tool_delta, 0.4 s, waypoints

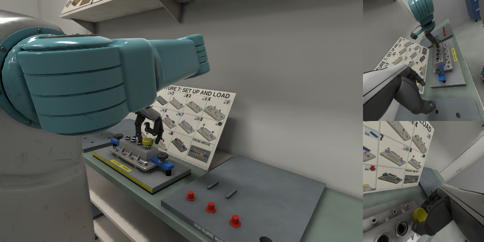R -99 243 665, 0 100 0, 97 0 -24, 28, tips 14 16 124, 15 73 125, 7 44 64. L -336 182 860, 0 100 0, -99 0 13, 30, tips 15 -16 124, 15 -78 125, 7 -44 74. Base. Camera 355, 1 25 97, 100 -4 0

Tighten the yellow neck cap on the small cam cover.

R498499499500500404503t501499500i500505500m499499510 L500500500500500500499t500500500i499500500m500500500 B500500500
